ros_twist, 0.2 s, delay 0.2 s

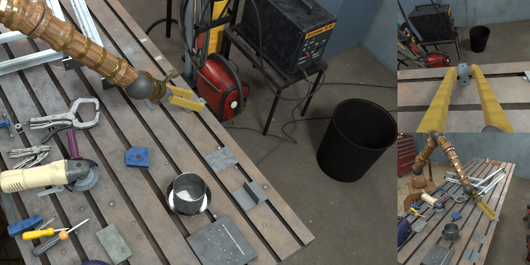R 1055 501 41, 48 55 -68, 76 -65 0, 50. Camera 1195 -574 1247, -6 61 -79, 97 20 9

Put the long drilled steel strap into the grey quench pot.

twist: {linear: {x: 0.002, y: 0.006, z: -0.031}, angular: {x: 0.02, y: 0.00, z: 0.00}}
gripper: {position: 0.050}
